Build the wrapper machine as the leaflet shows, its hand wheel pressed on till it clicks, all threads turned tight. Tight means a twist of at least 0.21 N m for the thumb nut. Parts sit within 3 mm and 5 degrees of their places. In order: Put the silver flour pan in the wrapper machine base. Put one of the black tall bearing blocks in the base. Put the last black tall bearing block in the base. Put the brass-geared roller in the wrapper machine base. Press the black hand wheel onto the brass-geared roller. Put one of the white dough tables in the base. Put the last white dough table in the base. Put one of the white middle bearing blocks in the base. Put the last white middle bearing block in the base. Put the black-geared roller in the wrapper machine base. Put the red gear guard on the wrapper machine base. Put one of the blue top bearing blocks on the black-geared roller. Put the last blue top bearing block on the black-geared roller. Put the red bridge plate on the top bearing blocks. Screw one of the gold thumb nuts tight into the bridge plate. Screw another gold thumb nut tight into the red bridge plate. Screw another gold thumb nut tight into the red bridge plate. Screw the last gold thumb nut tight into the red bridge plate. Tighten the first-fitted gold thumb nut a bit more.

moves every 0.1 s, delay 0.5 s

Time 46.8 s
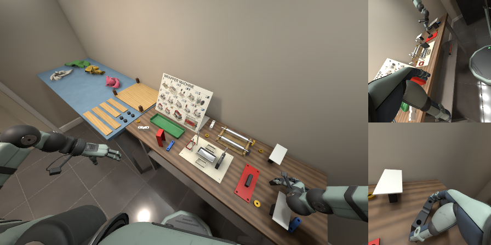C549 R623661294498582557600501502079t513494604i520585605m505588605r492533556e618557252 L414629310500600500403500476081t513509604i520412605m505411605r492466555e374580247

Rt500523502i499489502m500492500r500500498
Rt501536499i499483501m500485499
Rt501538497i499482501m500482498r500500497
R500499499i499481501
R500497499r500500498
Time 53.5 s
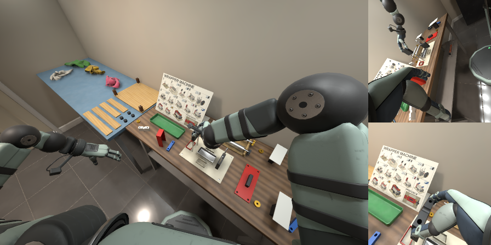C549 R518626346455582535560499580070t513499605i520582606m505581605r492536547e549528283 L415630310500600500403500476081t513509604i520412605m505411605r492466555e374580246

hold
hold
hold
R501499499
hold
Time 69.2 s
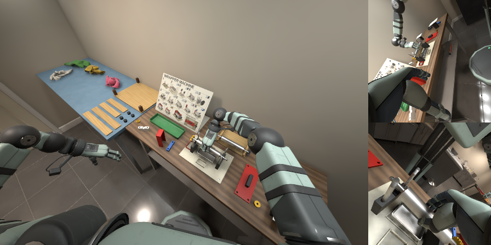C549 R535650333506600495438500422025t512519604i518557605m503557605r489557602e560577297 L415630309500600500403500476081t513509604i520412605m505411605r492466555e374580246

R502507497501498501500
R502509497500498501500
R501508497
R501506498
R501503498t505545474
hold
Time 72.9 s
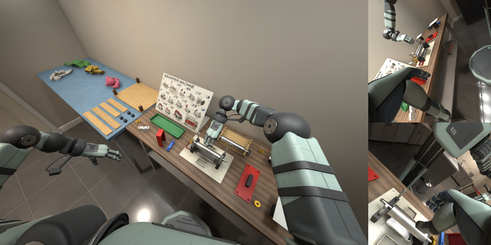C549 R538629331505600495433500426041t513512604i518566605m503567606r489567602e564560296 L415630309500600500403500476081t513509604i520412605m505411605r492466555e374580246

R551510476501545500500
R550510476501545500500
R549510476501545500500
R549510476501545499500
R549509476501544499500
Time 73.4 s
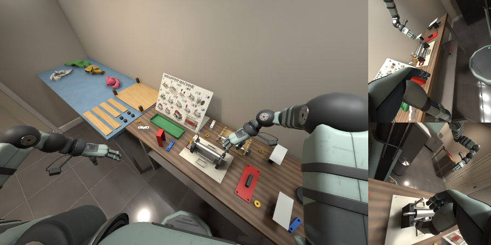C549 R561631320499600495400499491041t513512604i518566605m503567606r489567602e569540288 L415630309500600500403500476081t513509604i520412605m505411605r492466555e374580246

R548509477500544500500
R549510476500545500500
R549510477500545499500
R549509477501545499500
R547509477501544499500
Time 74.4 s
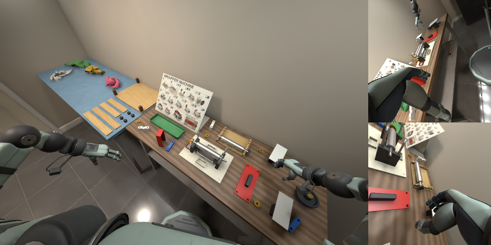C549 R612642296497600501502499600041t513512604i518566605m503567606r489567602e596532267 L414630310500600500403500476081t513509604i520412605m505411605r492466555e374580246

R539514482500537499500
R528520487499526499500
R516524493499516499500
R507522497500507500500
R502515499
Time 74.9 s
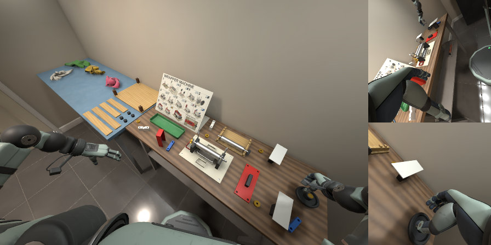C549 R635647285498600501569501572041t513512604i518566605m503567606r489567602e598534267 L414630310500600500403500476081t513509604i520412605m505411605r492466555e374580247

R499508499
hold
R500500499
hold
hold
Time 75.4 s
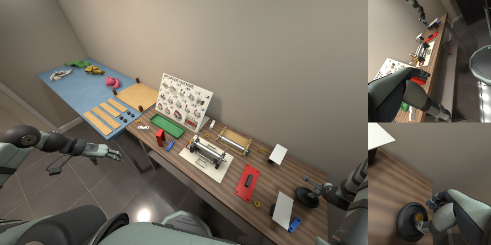C549 R648658279500600500592500538041t513512604i518566605m503567606r489567602e600544272 L414630310500600500403500476081t513509604i520412605m505411605r492466555e374580246

hold
hold
R499500499
R499500500
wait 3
Rt500499500i500503500
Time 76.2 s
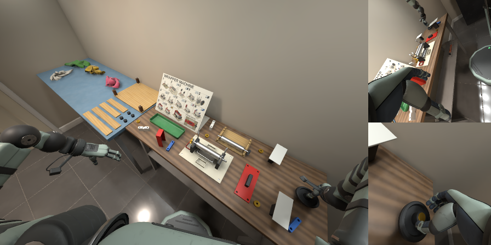C549 R647659279500600500592500538041t513512604i518566605m503567606r489567602e601546273 L414630310500600500403500476081t513509604i520412605m505411605r492466555e374580246

Rt500489501i500514499m500507500r500503500
Rt500473497i500530493m500522496r500514499
Rt499464489i500535488m500532492r500528495
Rt498468485i500529486m500534487r500536488
Rm500523489
Rt501492492m500513492
Rr500508494
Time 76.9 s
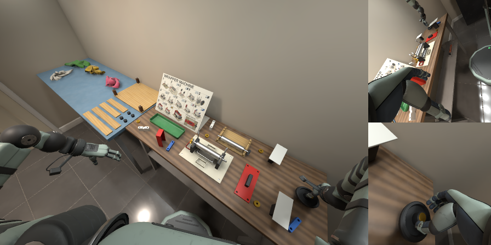C549 R647659280500600500592500538047t513510605i518571605m503568606r489567602e601546273 L414630310500600500403500476081t513509604i520412605m505411605r492466555e374580246

hold
Rt500503503i500497503m500495504r500496503
R500501498t500506506i500493506m500491507r500490508
R500504498t500509508i500490508m500489509r500489509
R500508498500501500500t500510507i500494504m500495504r500496503
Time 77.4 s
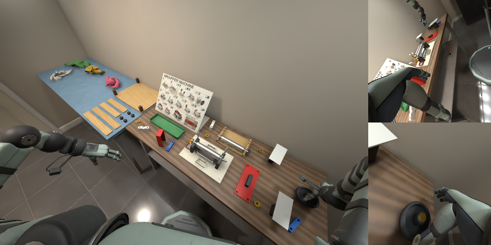C549 R647659280500600500592500538080t511470591i518609590m503609592r489606591e601546273 L414630310500600500403500476081t513509604i520412605m505411605r492466555e374580246

R500511498i500494504m500495503r500497502
R500513498500500501500t500505503i500494503
R500514498500500501500t500494496i500499501m500498501
R500515498t500496497i500499501m500499501
R500513498t500501500
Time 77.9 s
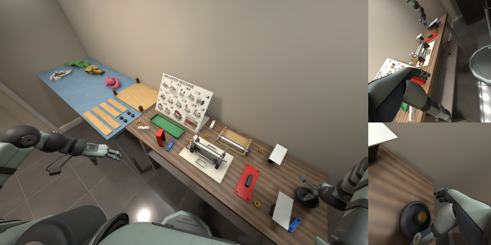C549 R647660279500600500592500538080t513475595i518603596m503603597r489601595e601547273 L414630310500600500403500476081t513509604i520412605m505411605r492466555e374580246

R500508499t500512505i500492503m500496501
Rt501528508i499483505m500490502
R500500500t500499500i500502499m500501500
Rt502491497m500504499
Rt500488496i500508497
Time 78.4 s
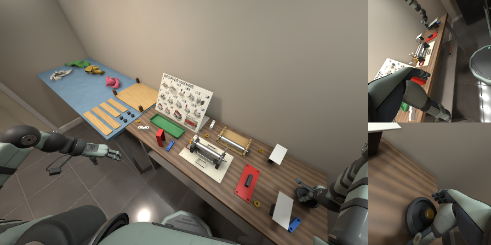C549 R647667279499600500593501538080t513478597i518598599m503598600r489598597e603553274 L414630310500600500403500476081t513509604i520412605m505411605r492466555e374580246

Rt500495498i500503499
Rt499502501i500496502m500496502r500496502
Rt499507503i500493504m500495503r500495503
Ri500493504r500495503
Ri500494503m500496503r500496503
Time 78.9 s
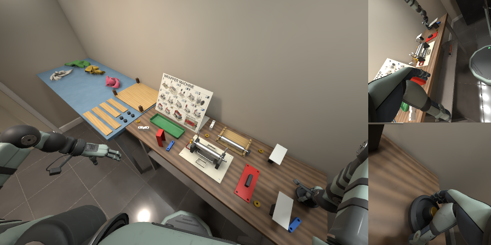C549 R647669279499600500593501538080t513486601i518595601m503596601r489598597e604555274 L414630310500600500403500476081t513509604i520412605m505411605r492466555e374580246

Rt500501501m500495502r500495502
Rt500502501i500499500m500495501r500494501
Rm500494500r500494501
Rt501499499m500495500r500495500
Rt501508502i500496501m500498500r500496500
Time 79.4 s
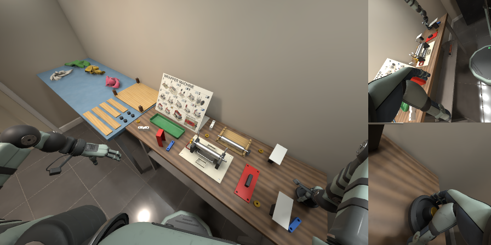C549 R647669279499600500593501538080t512486601i518593603m503593603r490594600e604555274 L414630310500600500403500476081t513509604i520412605m505411605r492466555e374580246

Rt500523505i500490503m500496501
Rt500537504i500484503m500492501
Rt501539503i499483503m500491501r500494501
Ri499481503m500489501r500493501
R501500499m500487501r501492501
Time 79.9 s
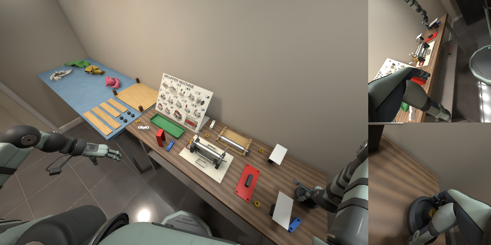C549 R647669279499600500593501538080t512486602i518588604m503587605r490586602e604555274 L414630310500600500403500476081t513509604i520412605m505411605r492466555e374580246

R500495499t500536502m501487501
R500487498
R500475498
R500463499
R499456499500501500500
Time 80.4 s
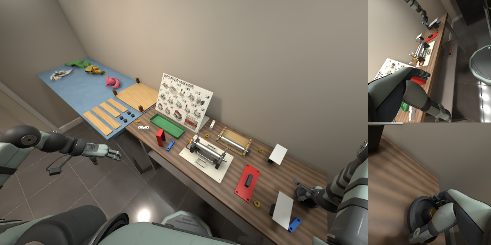C549 R647669279499600500593501538080t513490603i518587605m503588605r489585602e604555274 L414630310500600500403500476081t513509604i520412605m505411605r492466555e374580247

R497454500499502502500
R490460503497506507500t498537502i499482503
R479472508494513514500
R467484514491520521500
R458494519489525527500
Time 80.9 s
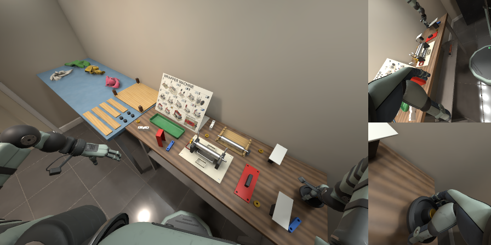C549 R647660279499600500593501538080t513489603i518586605m503587605r489585602e601546272 L414629310500600500403500476081t513509604i520412605m505411605r492466555e373580246

R453500520487528530500
R452503518487529532500
R451504517487530532500
R451504517487530532500
R449504517486530533500
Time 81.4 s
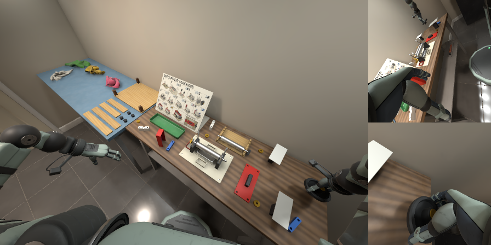C549 R638642283479598494596522519080t512489603i518586605m503587605r489585602e590529270 L414630310500600500403500476081t513509604i520412605m505411605r492466555e374580247

R448505516486530534500
R448505515487530533500
R448505515487530533500
R448505515487530532500
R449505514488529531500
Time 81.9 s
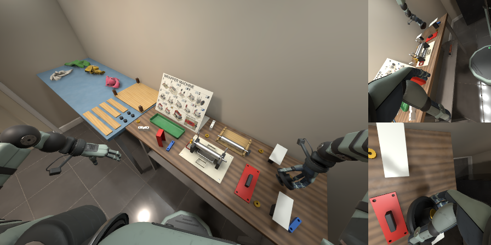C549 R610642294428569500564567463080t512489603i518586605m503587605r489585602e596534269 L414630310500600500403500476081t513509604i520412605m505411605r492466555e374580246

R454509513489526527500t498536502i499483503r501492501
R466516510492520521500
R479523506495513513500
R490529502498507506500
R496529499500503502500
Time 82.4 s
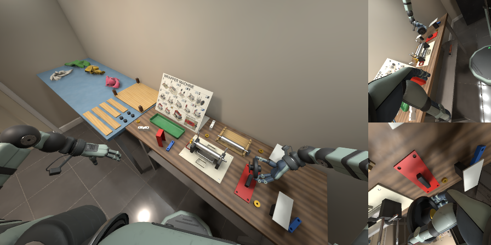C549 R581644304409522536490570429080t512489603i518586605m503587605r489585602e616557258 L414629310500600500403500476081t513509604i520412605m505411605r492466555e374580246

R499521499
R500512499
hold
hold
hold
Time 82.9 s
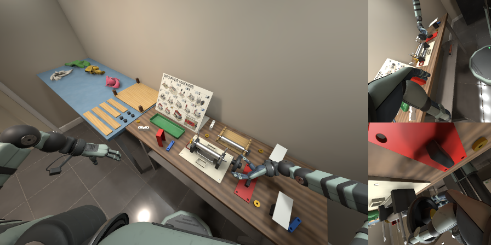C549 R566652311421500561448550431080t512489603i518586605m503587605r489585602e620581252 L414630310500600500403500476081t513509604i520412605m505411605r492466555e374580246

R500500499
hold
hold
hold
R499499499
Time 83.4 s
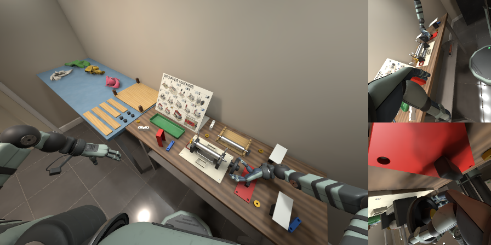C549 R566658311421500561447550432080t512489603i518586605m503587605r489585602e619586254 L414630310500600500403500476081t513509604i520412605m505411605r492466555e374580246

R498499500500500501500
R495499501
R493499502501501502500
R494499501
R496499500t497535502r502491501
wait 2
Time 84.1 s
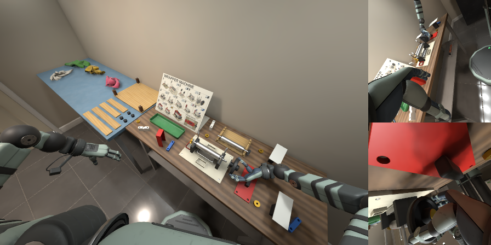C549 R566659311421500562446550432080t512489603i518586605m503587605r489585602e619586254 L414630310500600500403500476081t513509604i520412605m505411605r492466555e374580246

hold
hold
hold
R500499500
R499499501t499536503i498484503
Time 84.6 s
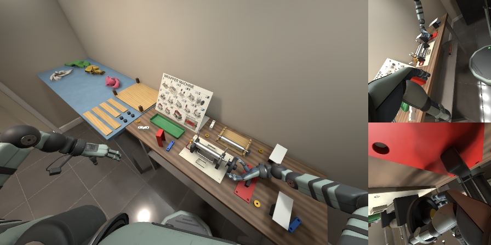C549 R563658312422498562445549433080t512489603i518586605m504587605r490585602e618587254 L414630310500600500403500476081t513509604i520412605m505411605r492466555e374580246

R497499502
R496499502
R495499503
R495499503
R496500502
R497500501t500535503r501491502
hold
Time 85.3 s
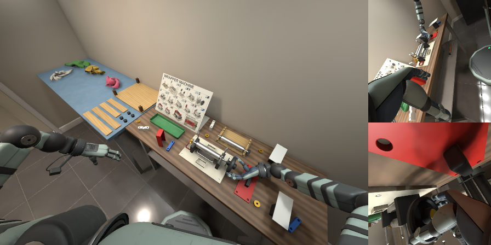C549 R562658313422498562445549433080t511489603i518586605m504587605r490585602e618587255 L414630310500600500403500476081t513509604i520412605m505411605r492466555e374580246

hold
hold
R499499500i499485503r501493501
R498499501
R496499502
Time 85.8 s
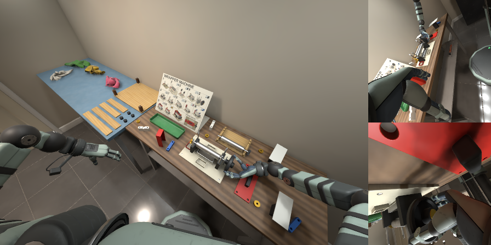C549 R560658315422498562445549433080t512489603i518586605m504587605r490585602e617588256 L414630310500600500403500476081t513509604i520412605m505411605r492466555e374580246

R494499504
R493499505
R492499505
R490499507
R488498508
R486498509t502538502i500480503r500496501 L497501501500500500500
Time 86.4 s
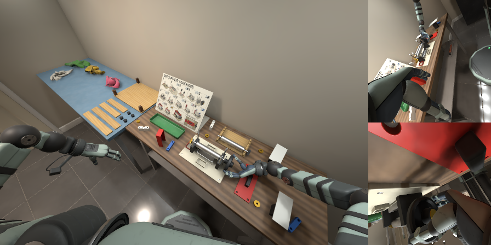C549 R559658315422498562445549433080t512489603i518586605m504587605r490585603e617588257 L414630310500600500403500476081t513509604i520412605m505411605r492466555e374580246

R485498510
R485497510
L497502501
hold
hold
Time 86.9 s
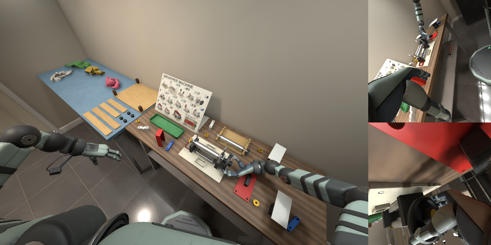C548 R557659317422498562445549432080t511488603i517587605m503587605r489585602e615589259 L414629310500600500403500476081t513509604i520412605m505411605r492466555e372580248

hold
R488497508
R490497506
R495497503
R499497500 L497501501
R501498498
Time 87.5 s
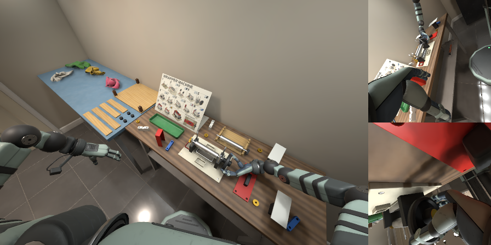C548 R556659318422498563445549433080t510488602i518585605m503587605r489585602e614589260 L413629311500600500403500476081t513509604i520412605m505411605r492466555e372580248

R502498497
R503499497
hold
Rt500537502
hold
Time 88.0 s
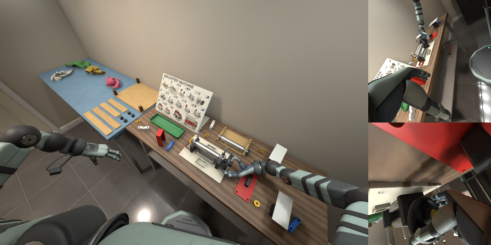C549 R559658316422498563445549433080t511489603i518586605m503587605r489585603e616589258 L414630310500600500403500476081t513509604i520412605m505411605r492466555e373580247

hold
hold
Rt499537502
hold
Rt499528504i499486503m500491501r501497500
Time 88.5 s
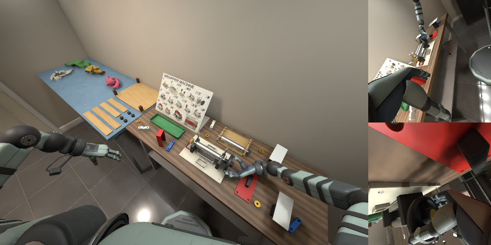C549 R560658315422498562445549433080t512489603i519586605m504587605r489585603e617588257 L414630310500600500403500476081t513509604i520412605m505411605r492466555e374580246

Rt500509502i500495501m500497500r500499500
Rt501500500i500499500m500501500r500501500
Rt501500500i500501500
R501500498t500499500r500501500
Rm500501500r500501500
Rt500498499i500501499m500503499r500503500
Rt500495498i500505497m500506497r500507498
R500499499t500494496i499509495m500509495r500510495
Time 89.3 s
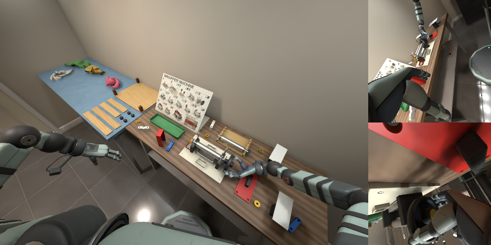C549 R560658315422498562445549433080t512488602i519587605m504589605r489586602e617588256 L414630310500600500403500476081t513509604i520412605m505411605r492466555e374580246

Rt500496497
Rm500503498
hold
Rt500501500
hold
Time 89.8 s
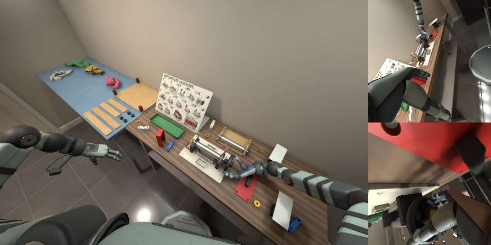C549 R560658315422498562445549433080t512483601i519591603m504593603r489592601e617588256 L414630310500600500403500476081t513509604i520412605m505411605r492466555e374580246

hold
hold
hold
hold
Re502505494
hold
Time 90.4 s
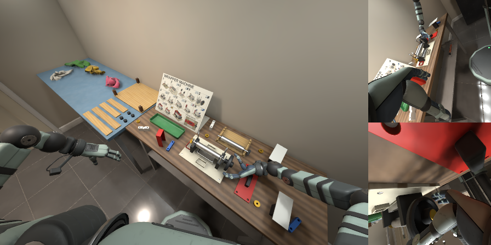C549 R560658315422498562445549433080t512481599i518597600m503598600r489598598e617588256 L414630310500600500403500476081t513509604i520412605m505411605r492466555e374580246

Re502507492
R501499498
R503499497
R506499495
R513497490
R517490487
R515478488
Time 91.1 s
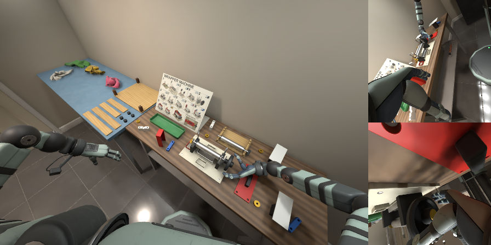C549 R560658315422498562445549433080t512481599i518597600m503598600r489598598e618590254 L414630310500600500403500476081t513509604i520412605m505411605r492466555e374580246

R510468491499498500500
R507461496499496499500
R507463501499489496500
R512475505498478491500
R517486509496468488500
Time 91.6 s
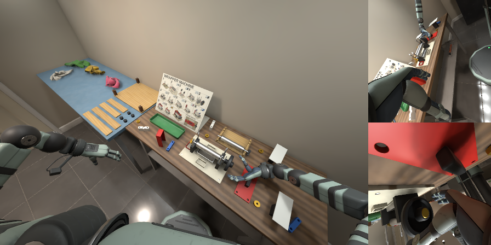C549 R565656311422498562445549433080t512481599i518597600m503598600r489598598e620588250 L414630310500600500403500476081t513509604i520412605m505411605r492466555e374580246

R520493512496464486500
R521497513498462484500
R521499512501459482500
R520498511504457482500
R519498511506455482500
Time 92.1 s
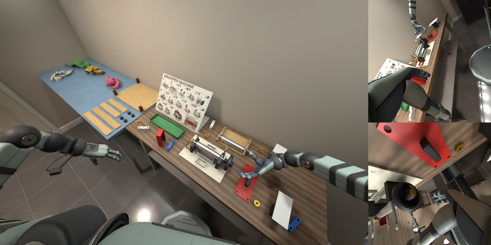C549 R571640310410507543467551421080t512481599i518597600m503598600r489598598e621574252 L414630310500600500403500476081t513509604i520412605m505411605r492466555e374580247

R519500510508454482500
R519502510511454484500
R518502509513455487500
R519501508515455489500
R520500507516456491500
